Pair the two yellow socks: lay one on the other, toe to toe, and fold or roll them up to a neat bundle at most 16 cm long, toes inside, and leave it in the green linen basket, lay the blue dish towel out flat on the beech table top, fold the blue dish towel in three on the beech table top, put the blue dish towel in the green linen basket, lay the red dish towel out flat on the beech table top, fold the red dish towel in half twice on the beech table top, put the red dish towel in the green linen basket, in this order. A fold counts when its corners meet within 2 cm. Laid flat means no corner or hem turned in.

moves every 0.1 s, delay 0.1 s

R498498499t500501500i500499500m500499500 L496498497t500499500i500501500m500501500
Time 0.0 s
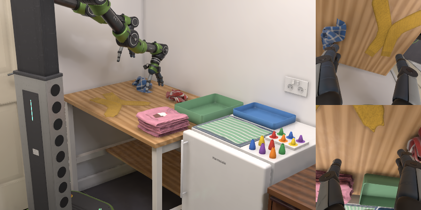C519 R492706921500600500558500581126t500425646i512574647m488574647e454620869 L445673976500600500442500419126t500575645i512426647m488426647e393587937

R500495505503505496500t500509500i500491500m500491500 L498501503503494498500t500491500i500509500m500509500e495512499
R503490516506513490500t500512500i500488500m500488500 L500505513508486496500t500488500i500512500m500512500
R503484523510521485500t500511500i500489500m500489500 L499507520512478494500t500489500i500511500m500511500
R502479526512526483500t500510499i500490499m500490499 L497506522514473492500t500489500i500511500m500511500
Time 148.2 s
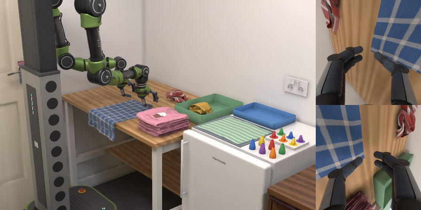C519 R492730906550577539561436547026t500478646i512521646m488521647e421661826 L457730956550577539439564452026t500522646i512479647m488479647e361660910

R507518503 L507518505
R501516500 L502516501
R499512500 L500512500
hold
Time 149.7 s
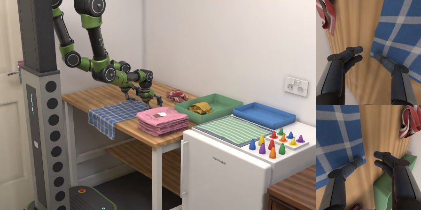C519 R499736911551576540560435547024t500479645i512521646m488521647e428659835 L463736961551577540440564453025t500521645i512479647m488479647e371658915

R533501525 L528501524
R533500525t500494502 L528501524t500505502
R533500525 L527500524
R532500525 L527500525t500506502
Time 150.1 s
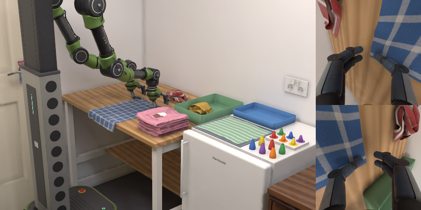C519 R509736919551577540560436547025t500479645i512521646m488521647e438654845 L472736969551577539440564453024t500521645i512479647m488479647e382653921

R532501525t500494502 L527501525
R527501521 L523501521
R518501513
Rt500494502 L506501506t500506502
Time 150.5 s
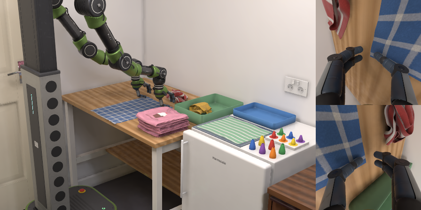C519 R519736927551576540560436547025t500479645i512521646m488521647e448646855 L480736976551577539440564453025t500521645i512479647m488479647e393645927

hold
hold
Rt500494502 Lt500506502
R498499498t500489501i500504500m500504500 L498499499t500510501i500496500m500496500
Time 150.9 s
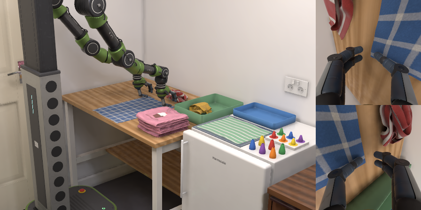C519 R520735927551576540560436547026t500478646i512521646m488521647e449645856 L481736977551577540440564453025t500522646i512479647m488479647e394645928

R491488493t500479500i500513500m500512500 L491488493t500520500i500488500m500488500
R482476485t500476500i500514500m500513500 L482476486t500525500i500486500m500486500
R468471475t500477499 L468472475t500523499
R456475466t500485499 L456475466t500515499
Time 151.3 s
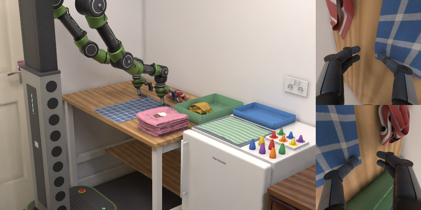C519 R517732925550577539561436547054t500460646i512532647m488531647e442652848 L479732975550577539439564453054t500540646i512469647m488468647e385651923

R447483459500500500500t500503500 L447483459500500500500t500497500m500498500
R443491456t500510500m500501500 L444490455t500490500
R443495456t500512500 L443494455t500489500
R443496456500500501500 L443496455500500501500t500493500
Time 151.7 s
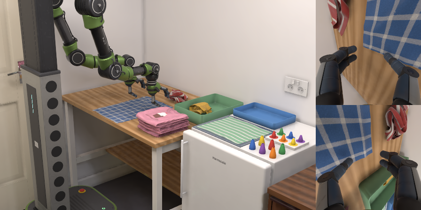C519 R499726911550577539561436547057t500461645i512535646m488534647e426660832 L460726960550577539439564453057t500539646i512465647m488465647e365659912

R443496456 L443497455
R442496455 L443497455
R442496455 L443496455
R442496455499500500500 L442496455
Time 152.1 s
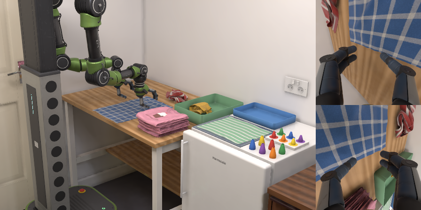C519 R483725899550577539561437547054t500464645i512535646m488535647e412662815 L445726948550577539439563453054t500536646i512465647m488465647e344662903

R443497456 L443496455499500500500
R443497456499500501500 L443497456499500501500
R444497456 L444497456
R444497456 L444497456
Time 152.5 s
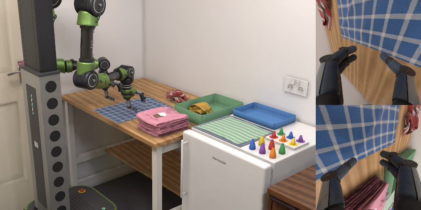C519 R464724885550578538561437548054t500464645i512535646m488535647e401659797 L426724933549578539439563452054t500536646i512465647m488465647e324660898

R444496456 L443497456
R443496455 L443496456
R443497456500500501500 L443496456
R443497456 L444497456499500501500
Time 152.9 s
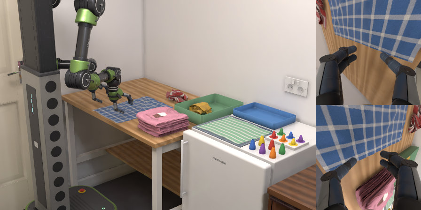C519 R443723869549578538562438548054t500464645i512535646m488535647e399652776 L406723917549578539438563452054t500536646i512465647m488465647e305653903

R456498465 L455498465
R473498477 L472499479
hold
hold
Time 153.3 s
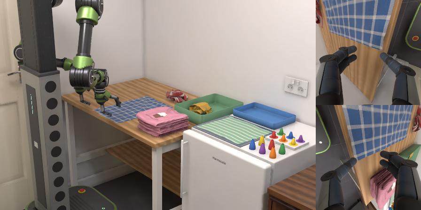C519 R432722860549578538562438548054t500464645i512535646m488535647e408646764 L394723908548579539438562452054t500536646i512465647m488465647e297648915

hold
hold
R502518498498499501500t500501500i500499500m500499500 L501517497499501500500t500499500i500501500m500501500
R504534497497499502500t500505500i500497500m500496500 L503533494498501501500t500495499i500504499m500504499
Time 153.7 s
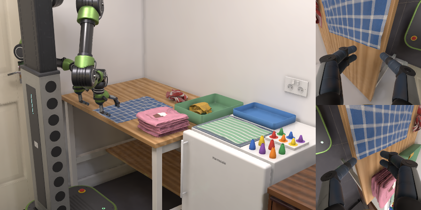C519 R432723859549579538562438548054t500464645i512535646m488535647e408646764 L394723908548579538438562452054t500536646i512465647m488465647e297648915

R505545496t500501500i500499500m500499500 L504544493498501502500t500499500i500501500m500501500
R504545497498500503500t500505499i500496499m500496499 L505544494498501502500
R503537497t500499500i500500501m500501500 L503536496
R502527498i500501500 L502527497
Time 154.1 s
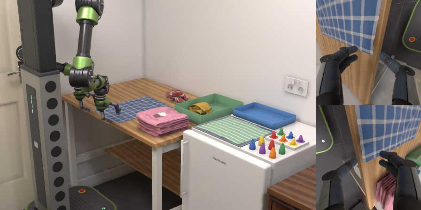C519 R433736858547581536563441550048t500467645i512533646m488532646e404649769 L395736906547580536436560451051t500534645i512466647m488466647e303651914

R501520499 L500520498499500500500
R500516499 L500517499
R499511499
R500506500 L500506500
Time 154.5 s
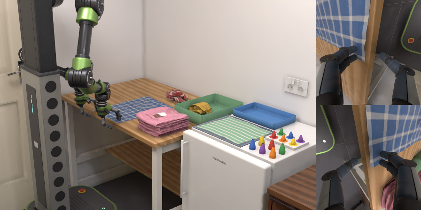C519 R434743858546581536564442550051t500466645i512534646m488533647e404650771 L396743906547581536436559451052t500535646i512466647m488466647e305652914

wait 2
Ri500499500
hold
L500501500
R500501500 L500502500
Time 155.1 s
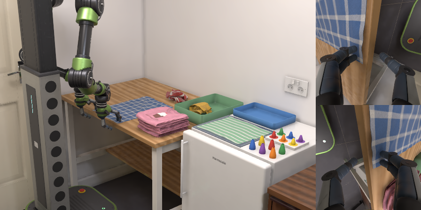C519 R434744858546581536564442550051t500466645i512534646m488534647e404650771 L396744906547581536436559451052t500535646i512466647m488466647e305652914

L500503500
hold
Rm500499500 Lm500501500
Li500501500
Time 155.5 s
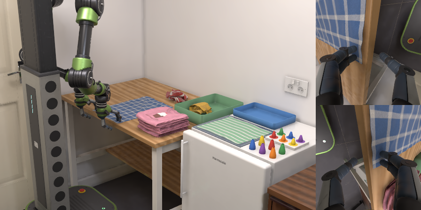C519 R434744858546581536564441550051t500466645i512534646m488534647e404650771 L396744905547580536437559451053t500535646i512465647m488465647e305652914

R500501501 Lm500502500
hold
Rm500498500 Li500502500
hold
R500502500 Lm500503500
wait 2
Rt500504500i500496500m500495500 Lt500496500i500505500m500505500
R500501500500500499500t500505500i500495500 L499501500t500495500
R500501500501500498500 L499501500501499500500t500495500i500505500
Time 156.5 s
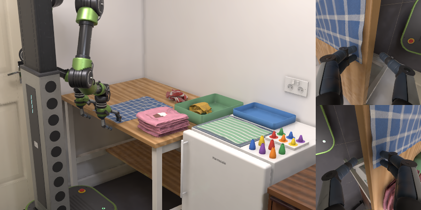C519 R434744858546581536564441550050t500467645i512534646m488535647e405650771 L396744905548580536437560451051t500533646i512466647m488466647e305652914

R499501499502500497500t500505500i500495500m500495500 L498501499502499499500t500495500i500505500m500505500
R498501498503500497500t500505500i500495500m500495500 L497501499503499498500t500495500i500505500
R497500498503500497500t500505500i500495500m500495500 L496500498503500497500t500495500i500505500m500505500
R497500497503499496500t500505500i500495500m500495500 L496500498503500497500t500495500i500506500m500506500
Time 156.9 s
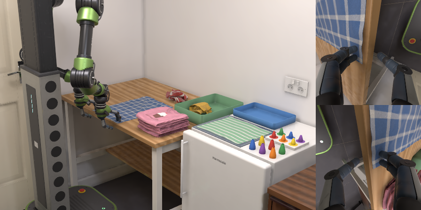C519 R433744858549578538562438548042t500473645i512532647m488532647e408649769 L395744905549579538438562452043t500527646i512468647m488467647e305652917

R497500497502499496500t500505500i500495500m500495500 L496500498503500497500t500495500
R497500497503500496500t500505500i500494500m500494500 L497500498503500497500t500495500i500506500m500506500
R497499498503500497500t500505500m500494500 L497500498503500496500t500495500i500506500m500506500
R497499498503500497500t500505500i500494499m500494499 L497499498503500496500t500495500i500506500m500506500
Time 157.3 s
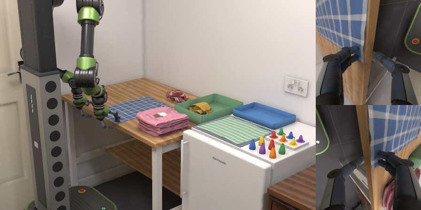C519 R433744857553575541558433546032t500479645i512528647m488529647e413648767 L394744905552575541441566454033t500522646i512471647m488471647e306651921

R497499498503500497500t500504500i500494499m500494499 L496499498503500496500t500495500i500507499m500507499
R497499498503500496500t500505500i500494499m500494499 L497499498503500496500t500495500i500507499m500507499
R497499497503500496500t500504500i500495500m500495500 L497499498502500497500t500495500i500507499m500507499
R497499497503500496500t500505500i500495500m500495500 L497499498502500497500t500495500i500506500m500506500
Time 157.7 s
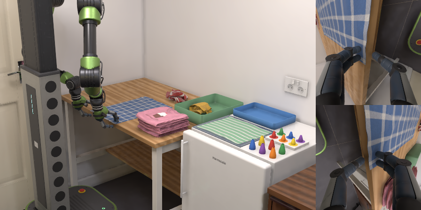C519 R432743857555571543556430544022t500484645i512523646m488523646e419647766 L394743904555571544444570456022t500516646i512477647m488476647e307651926

R497499497503500496500t500505500i500495500m500495500 L496499498503500497500t500495500i500506500m500506500
R497498498503500496500t500505500i500495500m500495500 L496499498503500496500t500495500i500506500m500506500
R496498498503500496500t500505500i500495500m500495500 L496499498503500496500t500495500i500507499m500507499
R496500498503500497500t500505500i500494500m500495500 L496499497503500496500t500495500i500507499m500507499
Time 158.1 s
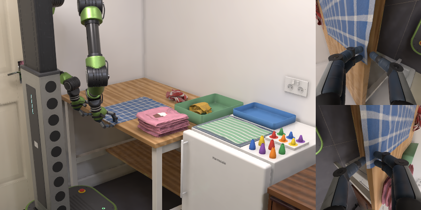C519 R431743856559567546552425541011t500490645i512518647m488519647e427647767 L393743903558567546447574459011t500509646i512482647m488481647e309651930

R497501498502500498500t500505500i500494500m500494500 Lt500495500i500507499m500507499
R499502499t500505500i500494499 Lt500495500i500506500m500507500
Rt500505500i500492499m500493499 L499501500t500495500i500506500
Rt500501500i500496499m500496499 Li500507499m500507499
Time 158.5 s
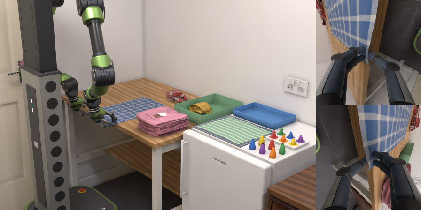C519 R430742855560564547551423540004t500495646i512517648m488517648e432647769 L392742903560565547449576460002t500504646i512485648m488485648e311650933

R499501500t500512493i500486495m500486495 Li500508499m500503499
Rt500524485i500476490m500476490 Lt500488494i500513495m500514495
R500501500t500530478i500469485m500470485 Lt500477485i500523489m500523489
Rm500471486 Lt500470477i500530484m500531484
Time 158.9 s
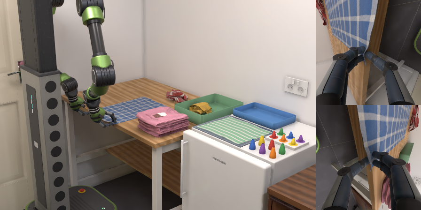C519 R430742856561564547550423539000t500500644i512517648m488515647e432647769 L392742903560564547449576460000t500500645i512486648m488486648e311650933

Rt500525481 Lt500473479
Rt500522483m500474488 L500502500t500477482m500529485
Rt500520485 Lt500481486m500528486
Ri500473487
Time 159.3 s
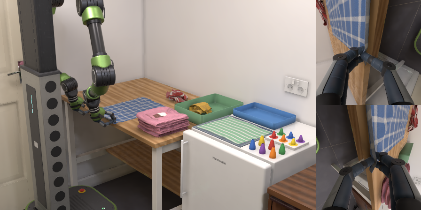C519 R430742856560564548550423539000t500505640i512513646m488513645e432647769 L392742903560564547449577461000t500492640i512487647m488488647e311650933

hold
hold
hold
hold
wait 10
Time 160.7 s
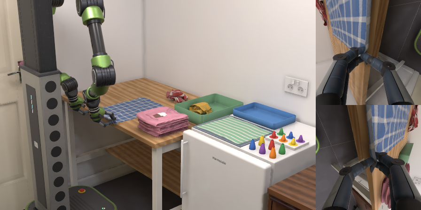C519 R430742856560564548550423540000t500505641i512513646m488513645e432647769 L392742902560564547449577461000t500491639i512488647m488488647e312651933

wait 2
R503501500 L501500504
R512487507499500500500 L509486511
R522470516 L520469519500499500500
R531454523500500499500 L528454526
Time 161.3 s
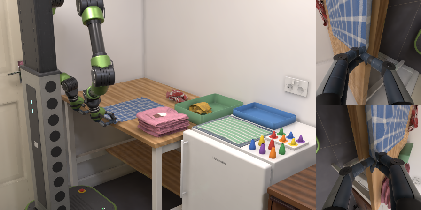C519 R432740857560564547550423540000t500504641i512511646m488512646e426646766 L394740904560565547449576460000t500491639i512488647m488489647e307650930

R534446526 L532446529501499498500
R536443527501500498500 L534443531
R537443528 L535443532502499499500
R539443529501500498500 L537443532502499499500
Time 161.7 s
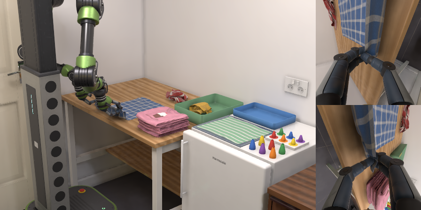C519 R442723865560564548550423540000t500504641i512511646m488512646e404647766 L404723912561564547450577460000t500491639i512489647m488489647e300650915

R539443529 L537443532502499498500
R540445530502500498500 L538445534502499498500
R542448532502500497500 L539448535503499497500
R543451533502500497500 L542450536503499497500
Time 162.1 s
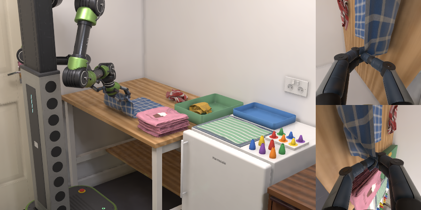C519 R456703876561562549548421539000t500504641i512511646m488512646e396652777 L418703924561562549452578461000t500491639i512489648m488489647e306654903

R544452534502500496500 L543451537503500497500
R544452535503500496500 L543451537503500496500
R545452535503501496500 L543452537503500497500
R545452535503501496500 L543451537503499496500
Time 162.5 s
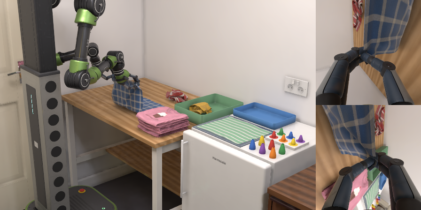C519 R468690886563559551545419537000t500504641i512511646m488512646e399658793 L430689934563559550454581463000t500491639i512489647m488489647e322659899

R544453535 L543453537503499497500
R543463534502500498500 L542463536
R542477534 L541478535502499499500
R539501531500500500500 L538501533500499500500
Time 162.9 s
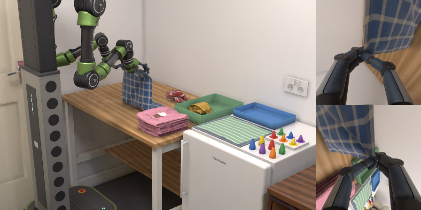C519 R482676898564556552543417535000t500504641i512511646m488512646e409662811 L444676945565556552456583465000t500491639i512489647m488489647e341662902

R536523528499501501500 L534522530499499501500
R533538525498501502500 L531537527498500502500
R531544524497501503500 L529544525498500503500i500528484
R530547524497501503500 L529546525497500504500
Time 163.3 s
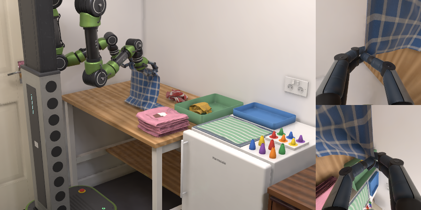C519 R495684908564558551545419537000t500504641i512511646m488512646e417662821 L457684955564558551455581464000t500491639i512488648m488489647e352662906

R530548524497500504500 L529547526497499504500
R530549524497500504500 L529548526497499503500
R530549523497500504500 L528548524497500503500
R524548518497501504500 L523548520497500503500
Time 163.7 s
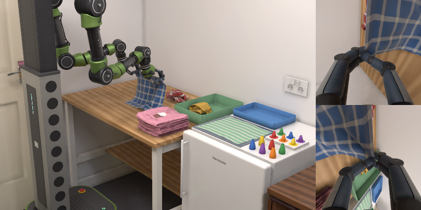C519 R504698915561562549548421540000t500504641i512511646m488512646e424660830 L466698963561562549452579461000t500491639i512489648m488489647e362660910

R517547512498501504500 L516546514497500504500
R502543500498501503500 L500543502497500504500
R487539488498500503500 L486538491
R476536479498500503500 L474536482498499503500
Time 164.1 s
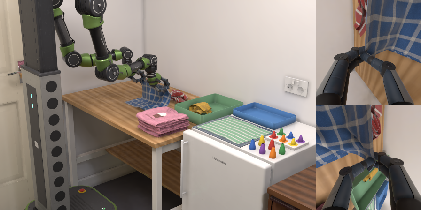C519 R509712919559566547551425542000t500504641i512511646m488512646e428659833 L471712966559566547448575459000t500491639i512489648m488489647e367659913

R470534475498500503500 L469534477498499503500
R469534474497501503500 L468533476498499503500
R471533475 L469532477498500503500
R478525481498500502500 L477524483498500502500
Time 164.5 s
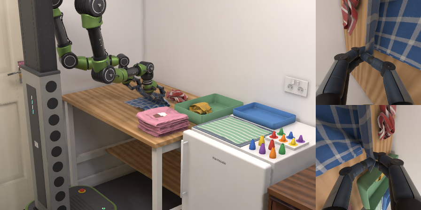C519 R499724911557569545553428544000t500504641i512511646m488512646e422661827 L461724958556569546446572457000t500491639i512489648m488489647e359661909

L486515491
hold
L496503499
R499502498
